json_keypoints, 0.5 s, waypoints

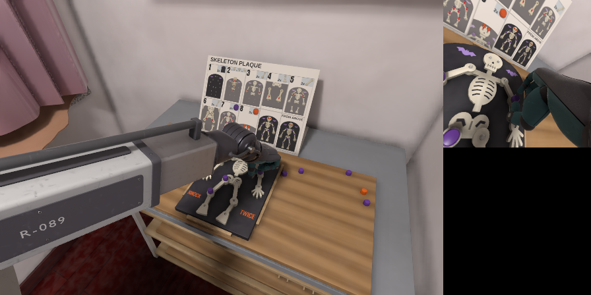R 721 -4 818, 0 -1 -100, 100 0 0, 6, tips 17 30 104, 18 66 105, 6 36 86, -8 31 78, -18 33 69. Base. Camera 297 -323 1382, 49 57 -66, 72 -69 -6
{"arm": {"points": [721.4, -3.6, 937.6, 707.9, -4.5, 817.6, 733.8, -4.5, 817.5], "thumb": [17.4, 29.9, 103.7], "index": [17.8, 65.9, 104.7], "middle": [6.0, 35.9, 85.9], "ring": [-8.5, 31.3, 77.9], "little": [-17.8, 32.5, 69.3]}, "base": [0.0, 0.0, 0.000]}

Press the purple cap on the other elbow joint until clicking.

{"arm": {"points": [708.1, -5.7, 933.6, 694.0, -6.5, 813.8, 719.9, -6.5, 813.5], "thumb": [17.3, 30.4, 103.8], "index": [17.7, 65.1, 104.5], "middle": [5.8, 36.0, 85.8], "ring": [-8.5, 31.2, 77.6], "little": [-17.7, 32.8, 69.9]}, "base": [-0.2, 0.3, 0.000]}
